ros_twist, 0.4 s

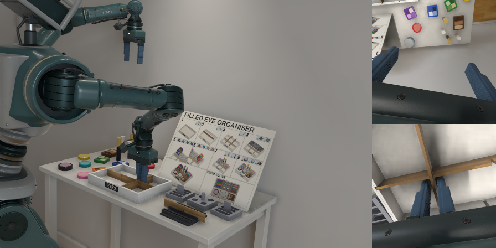R 420 0 38, 0 0 -100, -31 95 0, 13. L 511 283 452, 0 0 -100, 0 100 0, 110. Base. Camera -296 -1292 604, 56 80 -23, 83 -56 7

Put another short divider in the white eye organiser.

right_twist: {linear: {x: 0.004, y: -0.056, z: 0.086}, angular: {x: 0.00, y: 0.00, z: -0.33}}
right_gripper: {position: 0.013}
left_twist: {linear: {x: 0.000, y: 0.000, z: 0.000}, angular: {x: 0.00, y: 0.00, z: 0.00}}
left_gripper: {position: 0.110}
cmd_vel: {linear: {x: 0.000, y: 0.000}, angular: {z: 0.000}}
